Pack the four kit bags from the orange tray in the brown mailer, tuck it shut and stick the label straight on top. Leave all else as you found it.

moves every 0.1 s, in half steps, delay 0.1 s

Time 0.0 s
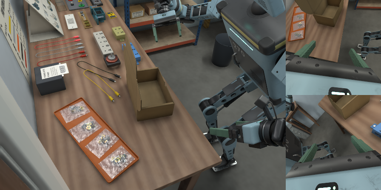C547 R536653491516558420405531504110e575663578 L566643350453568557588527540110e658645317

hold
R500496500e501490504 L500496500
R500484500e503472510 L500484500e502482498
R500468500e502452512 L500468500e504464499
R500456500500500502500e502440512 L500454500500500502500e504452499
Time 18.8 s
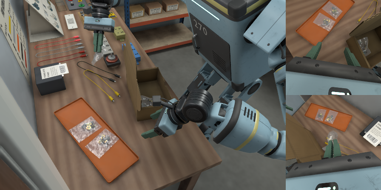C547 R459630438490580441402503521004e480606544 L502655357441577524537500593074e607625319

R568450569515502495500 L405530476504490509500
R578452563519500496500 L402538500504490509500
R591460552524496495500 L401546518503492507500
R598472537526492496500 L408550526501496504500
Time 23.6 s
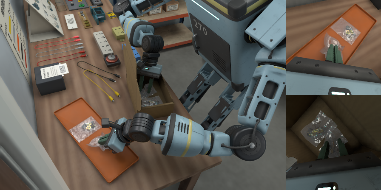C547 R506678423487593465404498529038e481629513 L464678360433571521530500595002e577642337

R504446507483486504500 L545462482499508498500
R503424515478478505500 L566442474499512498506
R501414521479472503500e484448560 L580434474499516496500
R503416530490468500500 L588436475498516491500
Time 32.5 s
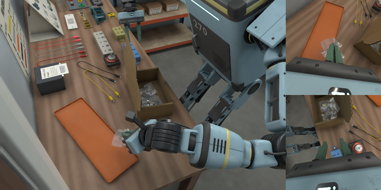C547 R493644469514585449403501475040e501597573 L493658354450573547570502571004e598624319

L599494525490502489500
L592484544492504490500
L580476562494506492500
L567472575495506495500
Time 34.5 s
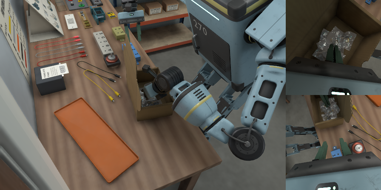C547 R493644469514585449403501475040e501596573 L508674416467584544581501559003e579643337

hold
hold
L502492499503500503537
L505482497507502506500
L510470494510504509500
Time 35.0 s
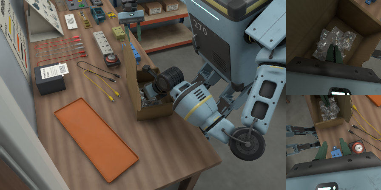C547 R493644469514585449403501475040e501596573 L508673416466583545581501559013e580643336

L516458492514506509500
L524438483515510508500
L534418477513514507500
L539408472507516504500
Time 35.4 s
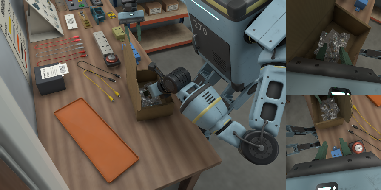C547 R493644469514585449403501475040e501596573 L512662413464576555584501554040e587637329

L544408471502516499500
L544412471493518494500e498436465
L542420471487516493500e486438470
L525452481491510494500e487462485
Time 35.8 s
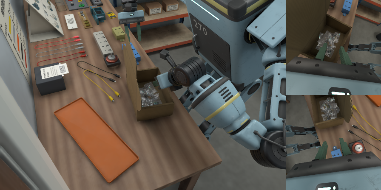C547 R493644469514585449403501475040e501596573 L522642406472577558590501544040e588624321

L510484494
L500498500
hold
hold
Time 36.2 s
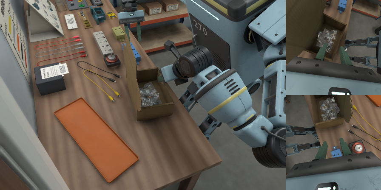C547 R493644469514585449403501475040e501597573 L524638404475579556591500541040e587622320

hold
hold
hold
hold
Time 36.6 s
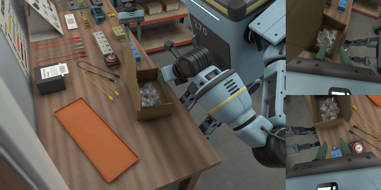C547 R493644469514585449403501475040e501597573 L524638404475579556591500541040e587622320

hold
hold
hold
hold
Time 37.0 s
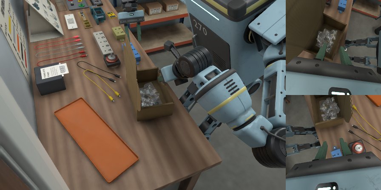C547 R493644469514585449403501475040e501597573 L524638404475579556591500541040e587622320

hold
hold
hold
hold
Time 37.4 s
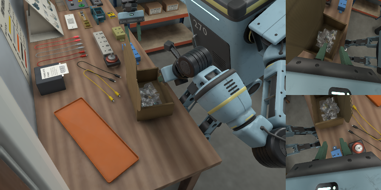C547 R493644469514585449403501475040e501597573 L524638404475579556591500541040e587622320

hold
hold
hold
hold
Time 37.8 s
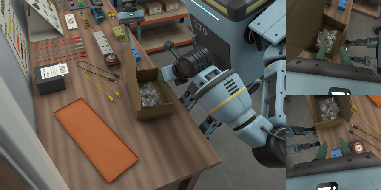C547 R493644469514585449403501475040e501597573 L524638404475579556591500541040e587622320

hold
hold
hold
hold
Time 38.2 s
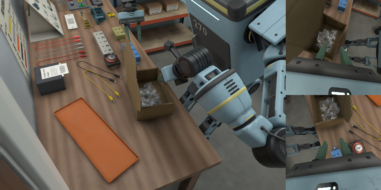C547 R493644469514585449403501475040e501597573 L524638404475579556591500541040e587622320

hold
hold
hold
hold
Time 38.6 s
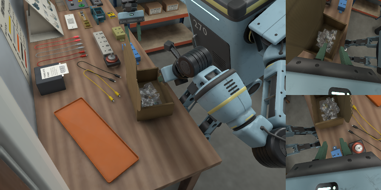C547 R493644469514585449403501475040e501597573 L524638404475579556591500541040e587622320

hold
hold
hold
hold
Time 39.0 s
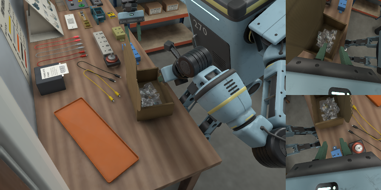C547 R493644469514585449403501475040e501597573 L524638404475579556591500541040e587622320

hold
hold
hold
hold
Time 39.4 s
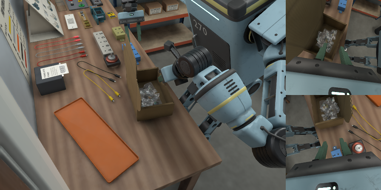C547 R493644469514585449403501475040e501597573 L524638404475579556591500541040e587622320

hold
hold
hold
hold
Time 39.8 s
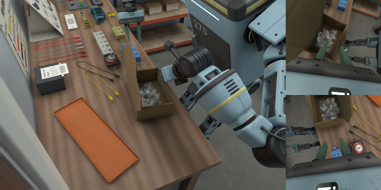C547 R493644469514585449403501475040e501597573 L524638404475579556591500541040e587622320

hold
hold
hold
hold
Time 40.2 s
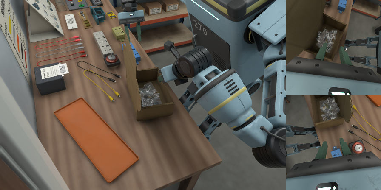C547 R493644469514585449403501475040e501597573 L524638404475579556591500541040e587622320

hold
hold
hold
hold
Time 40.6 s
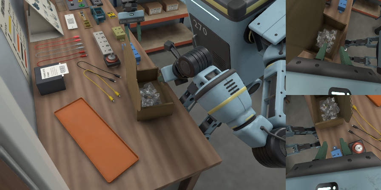C547 R493644469514585449403501475040e501597573 L524638404475579556591500541040e587622320

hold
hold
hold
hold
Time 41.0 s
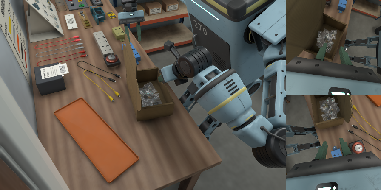C547 R493644469514585449403501475040e501597573 L524638404475579556591500541040e587622320

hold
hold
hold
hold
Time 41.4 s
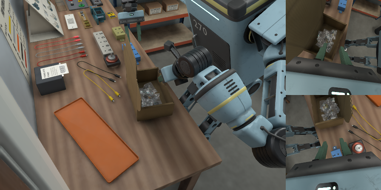C547 R493644469514585449403501475040e501597573 L524638404475579556591500541040e587622320

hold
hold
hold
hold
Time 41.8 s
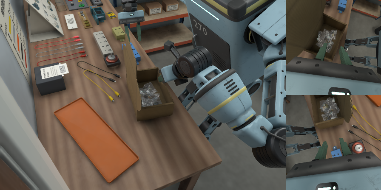C547 R493644469514585449403501475040e501597573 L524638404475579556591500541040e587622320

B499500500
B491498499
B477494497
B463489494
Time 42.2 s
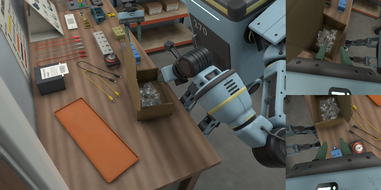C547 R494644470514585450403502476040e504597576 L525639405475579557591499541040e590622323

B452486493
B446485492
B444485492
B448486492
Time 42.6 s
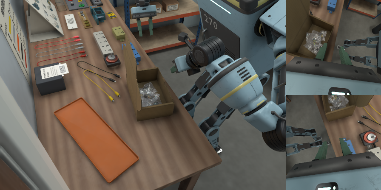C547 R512644487513585449403501478040e525597593 L542638422476579557592500539040e605622338

B457488494
B469491496
B484495498
hold
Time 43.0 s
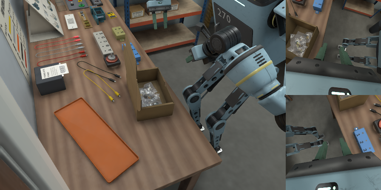C547 R527643501512585449402501479040e539596604 L556638434477579557593500537040e615622347

hold
hold
hold
hold
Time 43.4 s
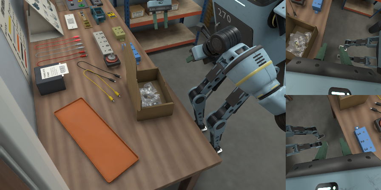C547 R526644500512585449402502479040e538597603 L554639433477579557593500537040e615622347

hold
hold
hold
hold
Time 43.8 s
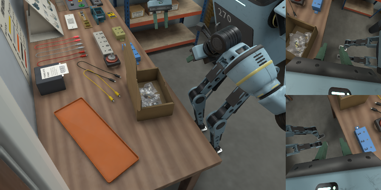C547 R527644500512585449402501479040e538597604 L555638434477579557593500537040e615622347

hold
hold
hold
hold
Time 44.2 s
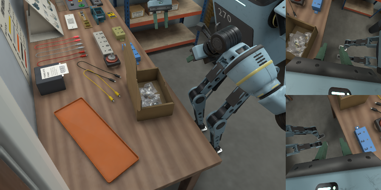C547 R527644500512585449402501479040e538597604 L555638434477579557593500537040e615622347

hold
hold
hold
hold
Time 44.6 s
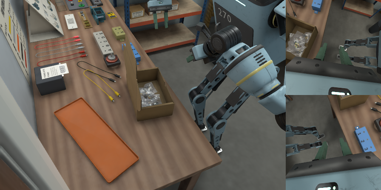C547 R527644500512585449402501479040e538597604 L555638434477579557593500537040e615622347

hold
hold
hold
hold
